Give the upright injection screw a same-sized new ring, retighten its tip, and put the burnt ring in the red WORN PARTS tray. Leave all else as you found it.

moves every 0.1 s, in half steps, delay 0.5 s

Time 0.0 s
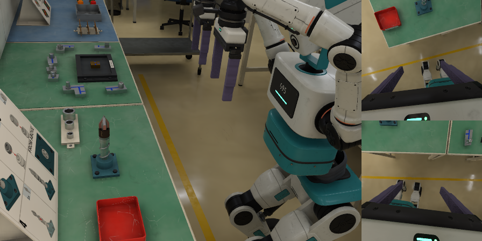C530 R528618562500600500484500599128e575568618 L540610483500600501484499599128e605564451

hold
B503500502
B512500505
B523500511
B535501516
B544501521
B552501524
B558501527
B563502530
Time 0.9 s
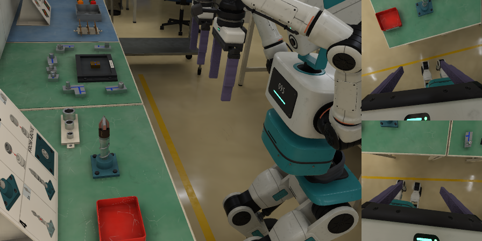C530 R523618559500600500482500598128e569568616 L536609481500600500482500598128e601564450

B565502531
R499500498 B564502530
L502500499 B562502529
B557501527
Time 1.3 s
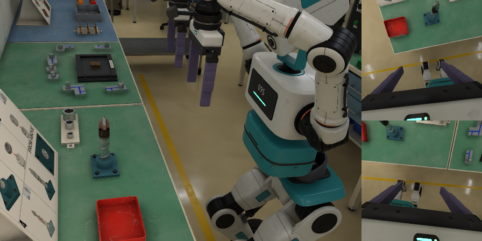C530 R500618547500600500475500597128e542568607 L519609469500600500475499597128e586564443

B551501525
B543501521
B534501516
L501498502 B523500511
